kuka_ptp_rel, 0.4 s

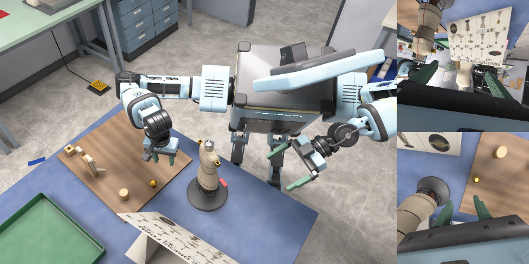R joints -17 97 65 124 105 -103 -132, 366 -404 207, -1 0 -100, -11 -99 0, 48. L joints -7 147 55 126 80 -9 52, 449 -19 333, 40 -79 -47, 89 45 -1, 110. Torso joints 389. Base. Camera 960 -208 1092, -64 -8 -76, -11 99 0

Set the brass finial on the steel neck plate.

R: PTP_REL {A1 -4.22, A2 -8.21, A3 -7.21, A4 -1.64, A5 -11.51, A6 6.32, A7 3.26}
